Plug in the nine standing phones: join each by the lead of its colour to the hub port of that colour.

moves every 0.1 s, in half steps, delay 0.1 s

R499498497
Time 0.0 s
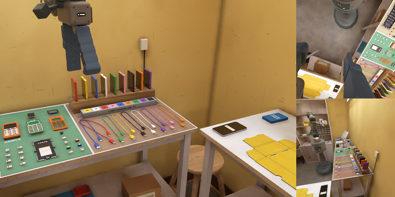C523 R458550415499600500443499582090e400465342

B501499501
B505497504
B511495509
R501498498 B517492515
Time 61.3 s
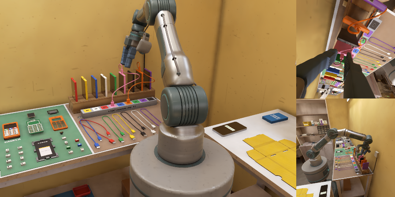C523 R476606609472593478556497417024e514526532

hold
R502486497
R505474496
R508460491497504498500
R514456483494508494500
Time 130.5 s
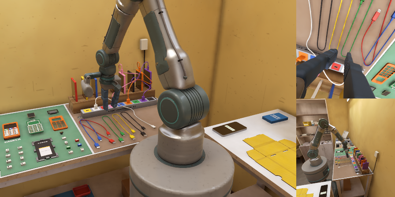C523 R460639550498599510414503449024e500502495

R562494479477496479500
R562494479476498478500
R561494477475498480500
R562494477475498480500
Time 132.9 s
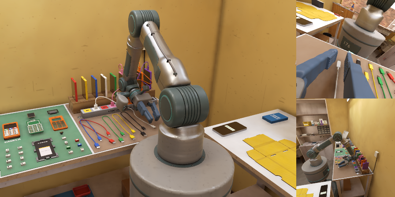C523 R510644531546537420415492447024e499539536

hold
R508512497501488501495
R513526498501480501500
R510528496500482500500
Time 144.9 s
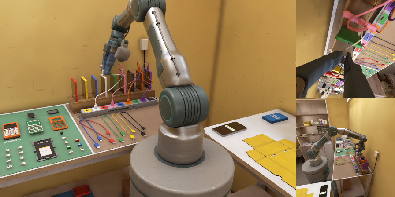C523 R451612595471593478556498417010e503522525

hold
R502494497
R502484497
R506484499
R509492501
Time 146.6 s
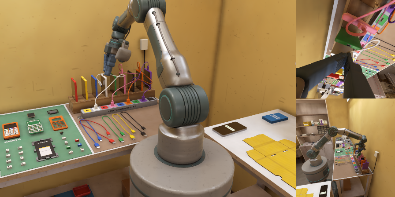C523 R451613596471593478556497417000e504523526

hold
hold
hold
hold
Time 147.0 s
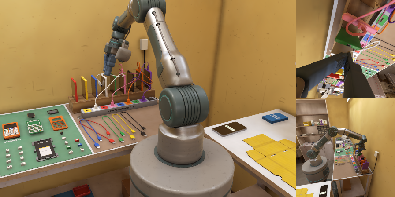C523 R451613596471593478556497417000e504523526

hold
hold
R502500489498504499524
R503502478494510498500
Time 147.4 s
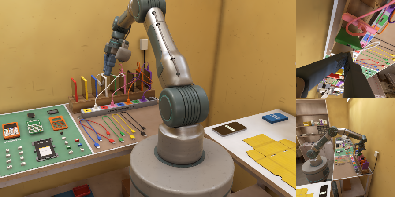C523 R451613596471593478556497417000e504522526

R500504460488518497500
R499506448483526494500
R499510436480530491500
R497516426476532489500
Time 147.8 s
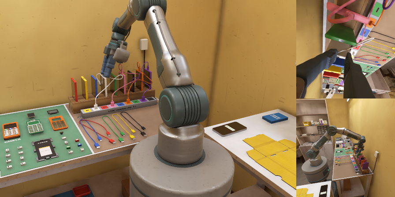C523 R452613589471592474543488410024e504519522

R494522414475532488500
R492528410473532486500
R490540406469532485500
R489548397464530485500
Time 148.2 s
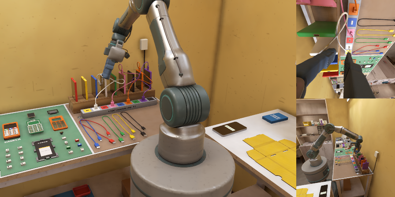C523 R452612578470591472518477404029e505512515

R488556391461528483500
R494520424470530484500
R503510430473532484500
R502510429476530483500
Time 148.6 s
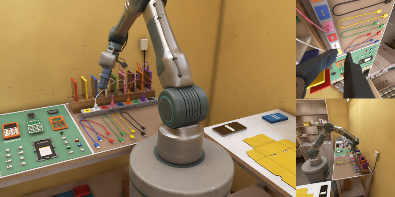C523 R450620560472587460494456410024e503512513

R500510429478530484500
R497510428479530483500
R500510430479530482500
R500510429479528480500
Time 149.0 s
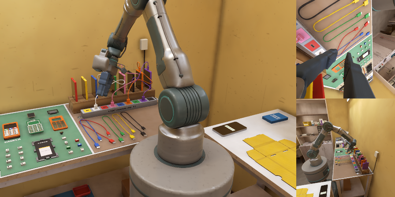C523 R450623546473584452470446422024e502509510

R500510429479528479500
R501510429482528478500
R500510430482528478500
R500512431481526479500
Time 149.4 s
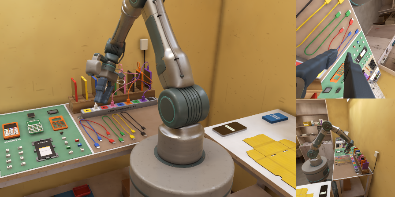C523 R449625532476581446447443438024e501508506

R501510430481526477500
R500510430483526475500
R500510431483524475500
R500510432483524474500
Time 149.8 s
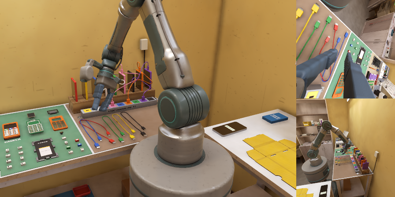C523 R449628518478578441427447457024e498507503

R500512432485524475500
R501510430485522474500
R503510430486522472500
R503510432486522471500
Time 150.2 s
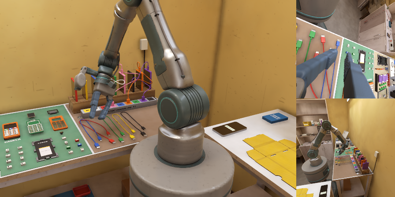C523 R449631504483574435413458475024e495507500

R501514436487520471500
R501520440488520471500
R501530448487520470500
R502534454487520470500
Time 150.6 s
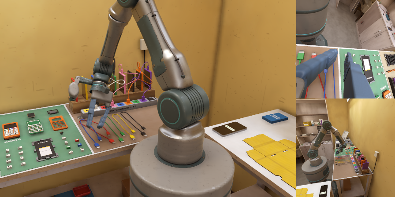C523 R449635491488571431403476492024e490509499

R502538461487518472500
R502534466491516474500
R503526474492512481500
R503516482496508488500
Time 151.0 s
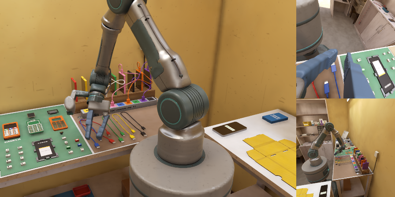C523 R449642484493567426400496505024e483514502

R502508492498504494500
hold
hold
R502496498
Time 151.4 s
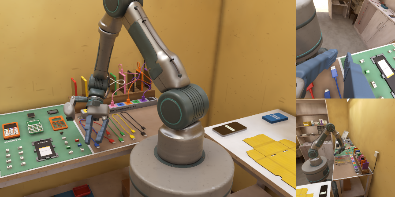C523 R449644483494566425400500508024e482515503

hold
R502492498
R502482500
R502464500
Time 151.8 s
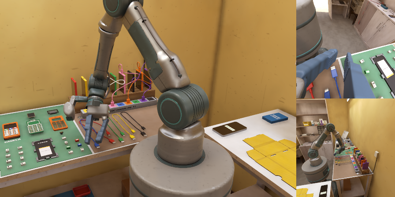C523 R448643483494566425400500508024e482514502

R502446498500502500500
R502428498
R502420498
R502416500
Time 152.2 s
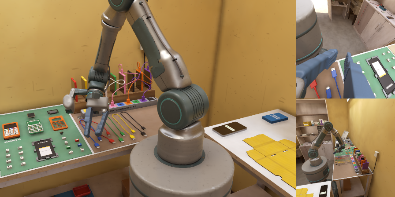C523 R448632483493566426400500509024e489507495

R502416502500498500500
R505420512504496504500
R508426529511494509500
R513432549519494515500
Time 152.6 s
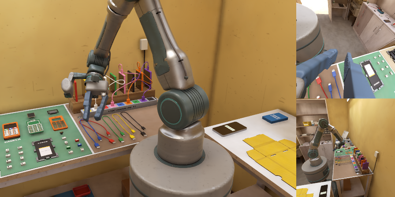C523 R449616484494568427400498507024e499499487

R516436568527490517500
R517440578532488518500
R517442583535488516500
R517442586535488516500
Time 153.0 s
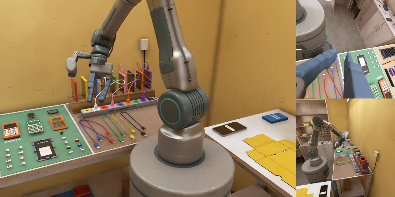C523 R452603499489580441401485499024e510493480

R519440585535486513500
R520440587535486512500
R520442586535486509500
R519448586534486506500
